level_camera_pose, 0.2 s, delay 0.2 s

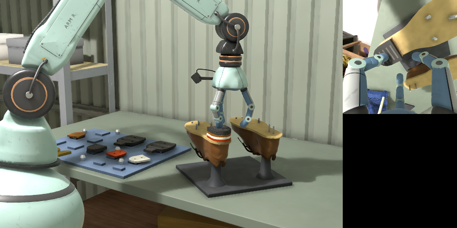R 148 329 1313, -3 100 -4, 66 5 75, 61, tips 0 -37 145, 34 19 146, -34 20 147. Base. Camera 1295, 0 23 97, 100 1 0
R537582578497600496566505575061t500500500i500500500m500500500 B500500500

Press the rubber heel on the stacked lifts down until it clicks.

R538580579500600501565500576066t500494505
